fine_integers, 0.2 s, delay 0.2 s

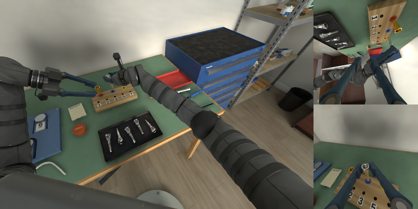R 612 384 144, 39 82 -43, 91 -42 3, 23. L 453 373 196, 49 -65 -58, 87 40 28, 32. Camera 97 15 574, 64 12 -75, 19 -98 0
61151,38421,14437,-18971,-12405,-12254,2315,45319,37308,19579,13188,17769,-3196,3200

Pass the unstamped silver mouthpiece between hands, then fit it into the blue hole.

61422,39384,12009,-19520,-11555,-12420,40,45337,37276,19559,12651,18113,-2897,3200
